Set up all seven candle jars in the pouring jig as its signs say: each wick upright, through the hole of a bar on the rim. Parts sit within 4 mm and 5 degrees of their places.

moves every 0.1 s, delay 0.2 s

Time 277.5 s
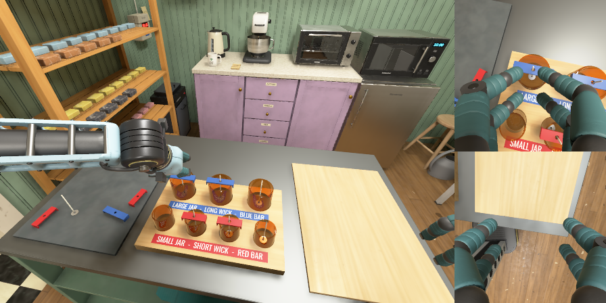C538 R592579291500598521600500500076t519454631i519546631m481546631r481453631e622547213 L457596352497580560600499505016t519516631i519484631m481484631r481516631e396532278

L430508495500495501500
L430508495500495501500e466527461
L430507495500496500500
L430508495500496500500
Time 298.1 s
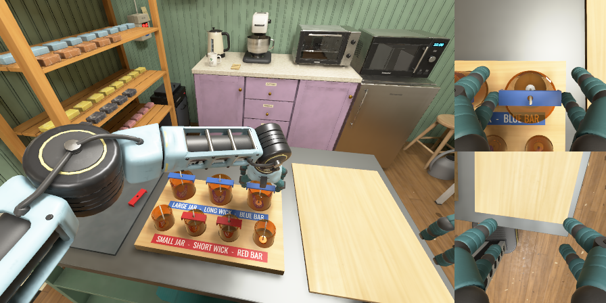C538 R592579291500598521600500500076t519454631i519546631m481546631r481453631e622547213 L524611356507590543599500483095t519556631i519444631m481452633r481548633e453546298

Lm500495499r500505499
Lm500494498r500506498
Lm500495498r500505498
hold
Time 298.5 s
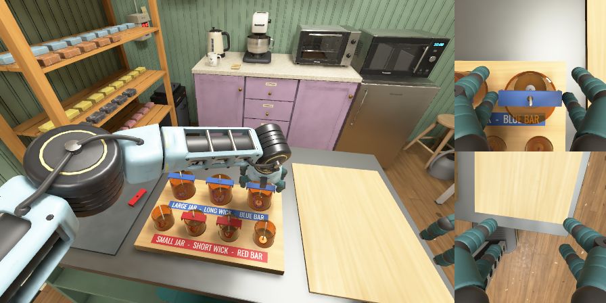C538 R592579291500598521600500500076t519454631i519546631m481546631r481453631e622547213 L524611356507590543599500483095t519556631i519444631m481447633r481553632e453546298

L499497499
L499489499
L498478499
L490467499500496500500
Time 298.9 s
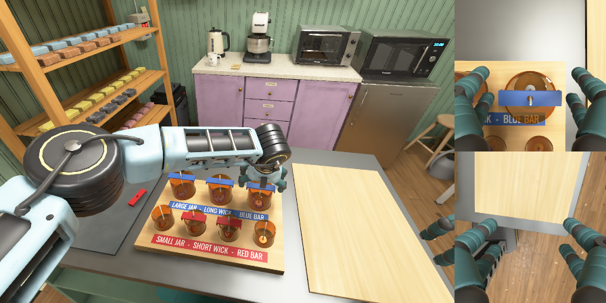C538 R592579291500598521600500500076t519454631i519546631m481546631r481453631e622547213 L524609356507590543599500483095t519556631i519444631m481444631r481556631e453546298

L480461499500492500500
L464466499500486500500
L450475501500481500500
L441487501500478500500e466482497
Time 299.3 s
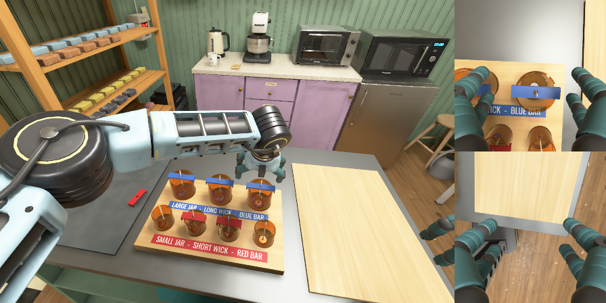C538 R592579291500598521600500500076t519454631i519546631m481546631r481453631e622547213 L518599356504590544600500491096t519556631i519444631m481444631r481556631e448539297

L437495502500477500500
L436500501500476500500
L437502501499476500500
L436503501499476500500
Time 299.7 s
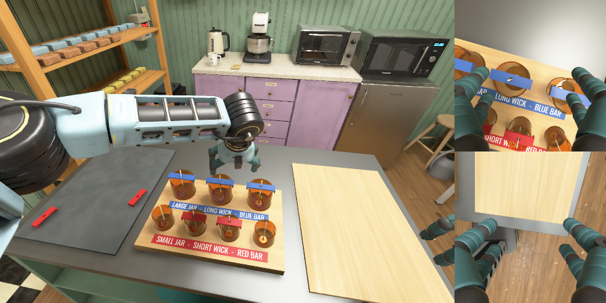C538 R592579291500598521600500500076t519454631i519546631m481546631r481453631e622547213 L498595357493590544598499517096t519556631i519444631m481444631r481556631e435534296

L436503501499477501500
L436503502500477501500
L436503502500477501500
L436503502500476500500
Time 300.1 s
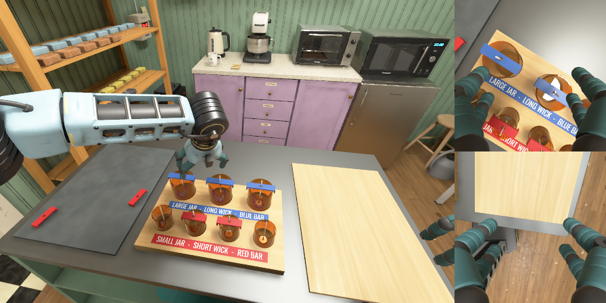C538 R592579291500598521600500500076t519454631i519546631m481546631r481453631e622547213 L476596358481590540590500544096t519556631i519444631m481444631r481556631e424533294

L436503501500476500500
L436503501500477501500
L437504501500477501500e478501490
L437506502500477501500e481502491
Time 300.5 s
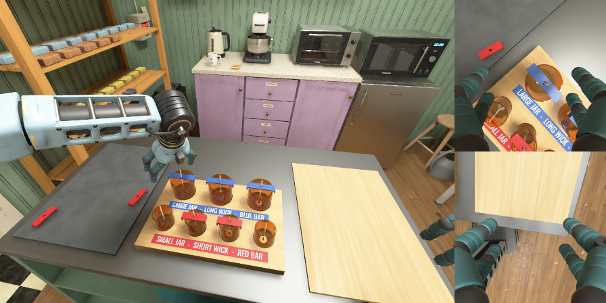C538 R592579291500598521600500500076t519454631i519546631m481546631r481453631e622547213 L454598358471590533574499567096t519556631i519444631m481444631r481556631e413534290

L439511502500477500500
L444521502500477500500
L452531501500478500500
L468539500500482501500
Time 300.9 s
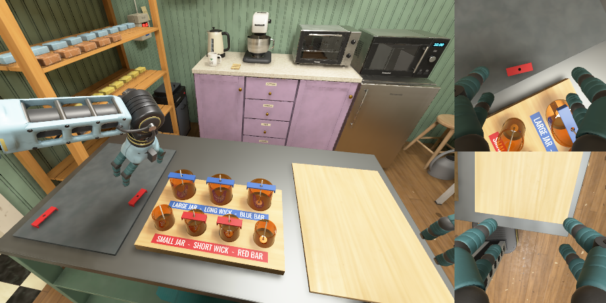C538 R592578291500598521600500500076t519454631i519546631m481546631r481453631e622547213 L433601359463590523553499585096t519556631i519444631m481444631r481556631e407535287

L483542500500488501500
L495538499500493501500
L499530499
L500518499
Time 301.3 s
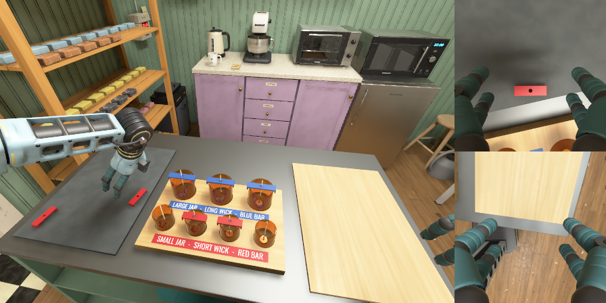C538 R592578291500598521600500500076t519454631i519546631m481546631r481453631e622547213 L424616360459590516536500593096t519556631i519444631m481444631r481556631e407542289

hold
hold
hold
hold
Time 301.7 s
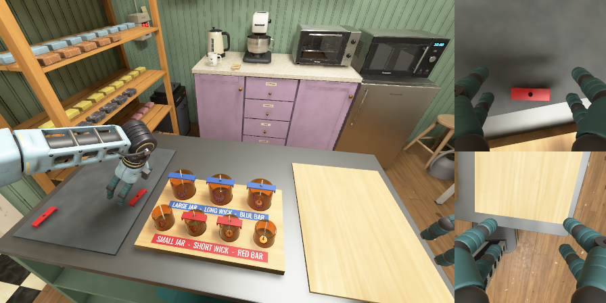C538 R592578291500598521600500500076t519454631i519546631m481546631r481453631e622547213 L424620360459590516536500593096t519556631i519444631m481444631r481556631e408544290

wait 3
L500500498
hold
hold
L500499499
hold
Lt500494500i500505500m500505500r500494500
Lt500488500i500511500m500511500r500488500
Lt500494500i500504500m500503500r500497500
Lt500492501i500513501m500513501r500487501
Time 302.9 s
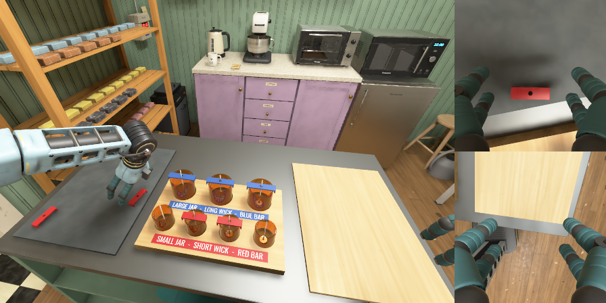C538 R592578291500598521600500500076t519454631i519546631m481546631r481453631e622547213 L425620359459590516536500593090t519553631i519446631m481446631r481553631e408544290

Lt500497500i500504500m500504500r500496500
hold
Lt500493499i500510499m500510499r500490499
Lt500482498i500526496m500526496r500473496
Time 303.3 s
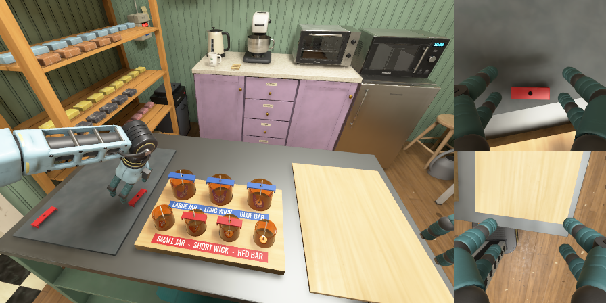C538 R592578291500598521600500500076t519454631i519546631m481546631r481453631e622547213 L425620359459590516536500593072t519544631i519456632m481456632r481543632e408544290

L499501499t500501500i500499500m500499500r500502500
L499507499i500491500m500491500
L499514499
L499518499500501500500
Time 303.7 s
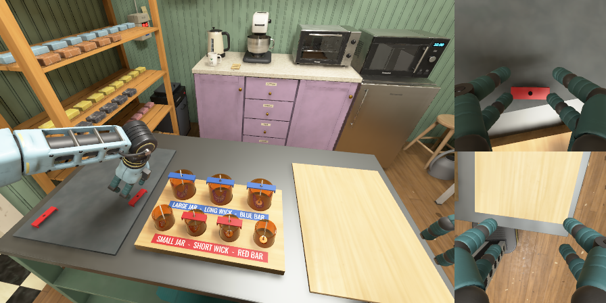C538 R592578291500598521600500500076t519454631i519546631m481546631r481453631e622547213 L425621359459590516536500593060t519540631i519463631m481463631r481537631e408545290

L499518499
L500516499t500501500
L500512499
L499507499
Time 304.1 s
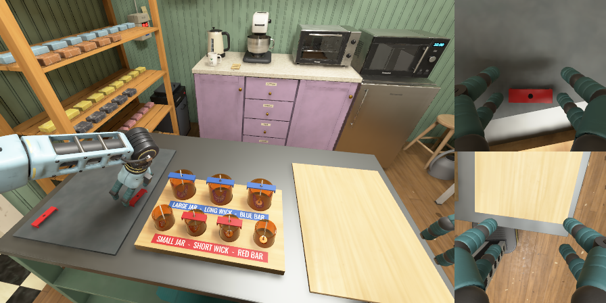C538 R592578291500598521600500500076t519454631i519546631m481546631r481453631e622547213 L424626359459590516537500593071t519543631i519457631m481456631r481544631e408548291

L499503499
hold
hold
Lt500495500i500505500m500505500r500496500
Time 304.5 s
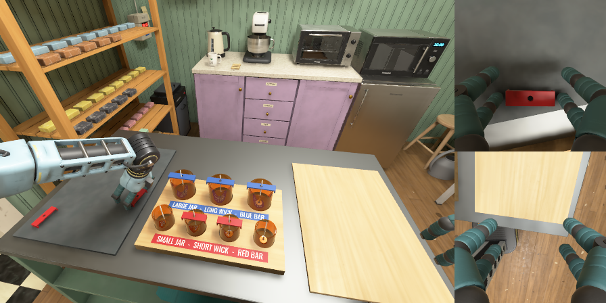C538 R592578291500598521600500500076t519454631i519546631m481546631r481453631e622547213 L425629360459590516537500593071t519544631i519456631m481456631r481544631e409549292

hold
Lt500495500i500505500m500505500r500496500
Lt500496500i500504500m500504500r500495500
Lr500495500
Lt500499500i500501500m500501500r500499500
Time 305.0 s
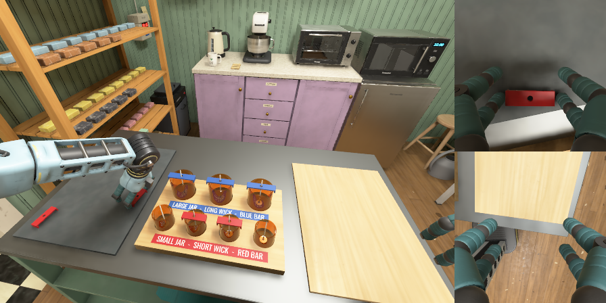C538 R592578291500598521600500500076t519454631i519546631m481546631r481453631e622547213 L425629360459590516537500593062t519539631i519461631m481461631r481542631e409549292

Lt500495499i500509499m500509499r500491499
Lt500489498i500517497m500518497r500483498
L499495499t500486498i500521496m500523496r500477497
L499485499t500504501i500494501m500501500r500497500
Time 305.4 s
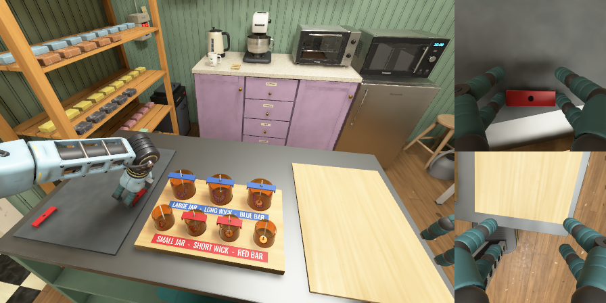C538 R592578291500598521600500500076t519454631i519546631m481546631r481453631e622547213 L425629360459590516537500593040t519530630i519473630m481464631r481539631e409549292

L500471499r500497500
L501457498r500496500e496477493
L509450496500504499500r500495500
L521451491500510500500
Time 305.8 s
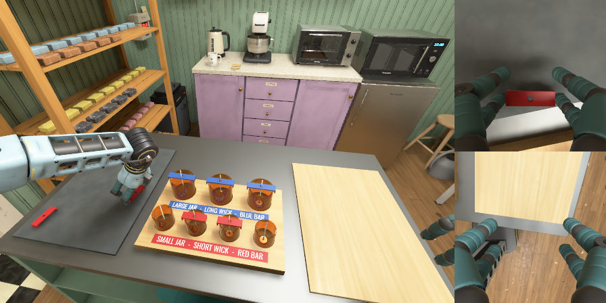C538 R592578291500598521600500500076t519454631i519546631m481546631r481453631e622547213 L425621359459590516537500593053t519535631i519466631m481462631r481539631e407545290

L536461486500517500500r500495500
L547472482500521500500m500504501r500494500
L554483480499522500500
L557490479499523500500m500505501
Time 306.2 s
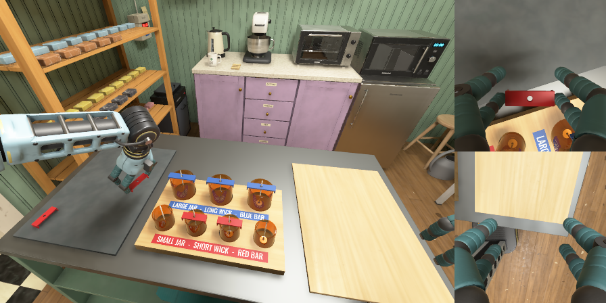C538 R592579291500598521600500500076t519454631i519546631m481546631r481453631e622547213 L435606356463590523552499585056t519536631i519464631m481461631r481538631e407536288

L558494479500523500500m500506500r500494500
L558496478500523500500m500507500
L558496478500523500500m500507499e521492507
L558497478499523499500m500508499e523493507
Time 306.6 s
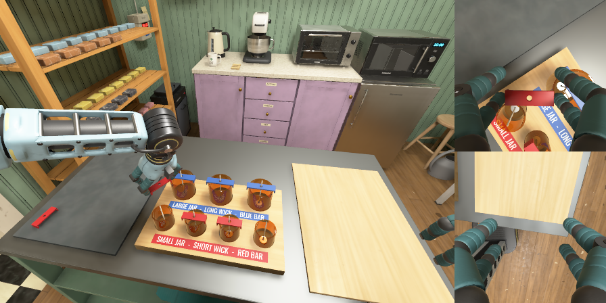C538 R592579291500598521600500500076t519454631i519546631m481546631r481453631e622547213 L456603349470589533573500568056t519536631i519464631m481461632r481537631e411534289

L558496478499523499500r500494499
L557497478499523499500m500508499r500493499
L557496479500523499500m500508499
L557496479500523499500m500509499
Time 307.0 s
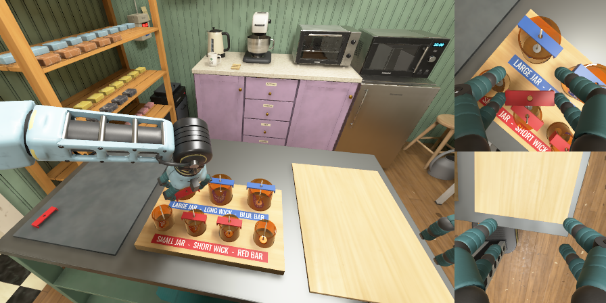C538 R592579291500598521600500500076t519454631i519546631m481546631r481453631e622547213 L476602342480590539589501545056t519536631i519464631m481462631r481538631e420531292

L557496479500523499500r500492499
L557496479500522499500m500509499
L557497479500522499500r500491499
L557498479500523499500
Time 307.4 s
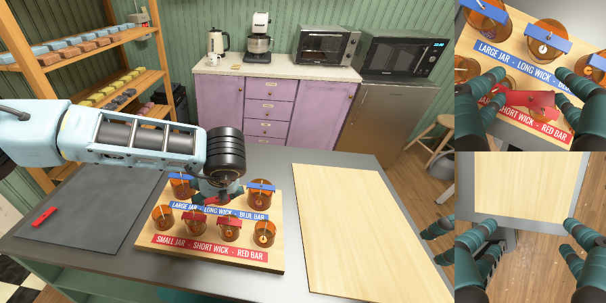C538 R592579291500598521600500500076t519454631i519546631m481546631r481453631e622547213 L497601335491590543598500519056t519536631i519464631m481462631r481538631e430531294

L554501480500522500500m500510498r500490499e534502502
L549505482500520500500
L538510485500516499500
L525515490500511499500m500510499r500489499
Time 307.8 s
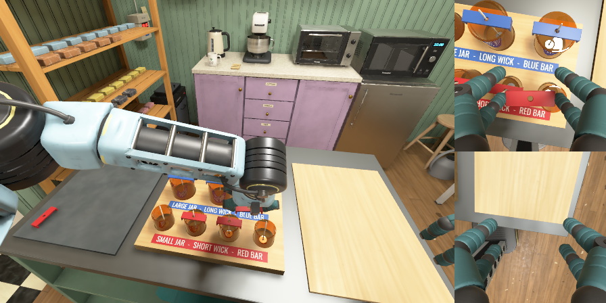C538 R592578291500598521600500500076t519454631i519546631m481546631r481453631e622547213 L516601329502590544600501493056t519536631i519464631m481462631r481538631e442532295

L513515494
hold
Lm500511499r500488499
hold
